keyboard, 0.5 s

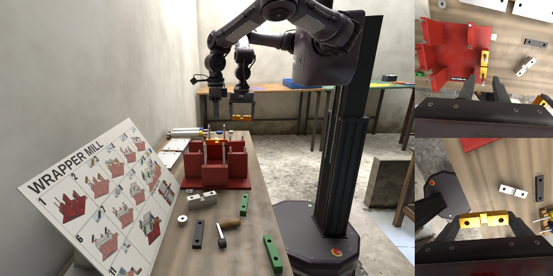R 158 284 1073, 0 100 0, -95 0 31, 92. L 27 229 904, -1 100 0, 7 0 100, 35. Base. Camera 440, -1 34 94, 100 4 0

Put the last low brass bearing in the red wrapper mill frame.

R> d23 r53 s63 q13 x13 L> s1
